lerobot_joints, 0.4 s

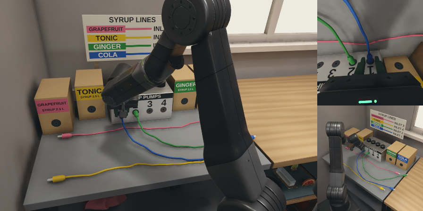R joints -48 34 93 -30 32 58, 524 339 68, 46 10 -88, -21 98 1, 28. Torso joints 337. Camera -270 242 575, 86 -5 -51, -3 -100 5
{"j1.pos": -47.7, "j2.pos": 34.5, "j3.pos": 93.3, "j4.pos": -30.1, "j5.pos": 32.3, "j6.pos": 58.5, "grip.pos": 26, "t1.pos": 337.0}

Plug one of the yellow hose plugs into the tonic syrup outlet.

{"j1.pos": -51.2, "j2.pos": 29.9, "j3.pos": 96.0, "j4.pos": -24.7, "j5.pos": 31.3, "j6.pos": 46.9, "grip.pos": 26, "t1.pos": 337.0}
